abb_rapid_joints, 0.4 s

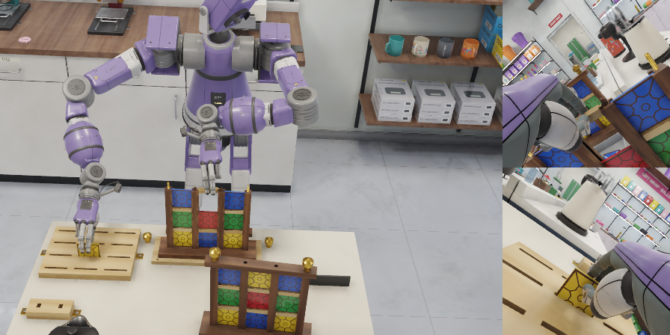R joints 76 61 -97 82 -27 -24 119, 590 -360 48, 44 0 -90, 90 0 44, 13, tips 20 63 113, 21 91 126, 4 91 125, -10 38 59. L joints 104 20 -100 113 21 -96 99, 533 -1 242, 44 11 -89, -89 -6 -45, 12, tips 20 -64 111, 21 -85 125, 4 -97 125, -10 -38 59. Torso joints 492. Base. Camera 2001 85 1367, -81 2 -58, -1 100 5
T_ROB_R: MoveAbsJ [76.5,60.9,-96.9,82.0,-27.4,-23.7,118.7], vmax, fine, tool0;
T_ROB_R: g_MoveTo 12.7;
T_ROB_R: Set_thumb [19.5,63.0,112.8];
T_ROB_R: Set_index [20.7,90.7,125.7];
T_ROB_R: Set_middle [3.8,90.7,125.4];
T_ROB_R: Set_ring [-9.8,37.6,58.7];
T_ROB_L: MoveAbsJ [104.5,19.7,-100.5,112.8,20.6,-96.2,99.1], vmax, fine, tool0;
T_ROB_L: g_MoveTo 11.6;
T_ROB_L: Set_thumb [20.0,-64.4,111.2];
T_ROB_L: Set_index [20.5,-85.1,125.2];
T_ROB_L: Set_middle [3.9,-97.0,125.5];
T_ROB_L: Set_ring [-9.7,-37.9,58.7];
Set_torso [492.0];
Set_base [0.0,0.0,0.0];

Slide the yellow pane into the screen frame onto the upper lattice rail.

T_ROB_R: g_MoveTo 4.5;
T_ROB_R: Set_thumb [20.5,66.0,109.8];
T_ROB_R: Set_index [21.2,84.2,125.7];
T_ROB_R: Set_middle [3.8,84.2,125.4];
T_ROB_R: Set_ring [-9.9,37.4,59.0];
T_ROB_L: MoveAbsJ [104.3,19.9,-100.3,112.8,20.5,-96.0,99.3], vmax, fine, tool0;
T_ROB_L: g_MoveTo 0.0;
T_ROB_L: Set_thumb [21.4,-70.1,107.0];
T_ROB_L: Set_index [20.0,-74.0,124.8];
T_ROB_L: Set_middle [4.0,-97.1,125.5];
T_ROB_L: Set_ring [-9.7,-38.0,58.6];
Set_base [0.2,0.1,0.0];
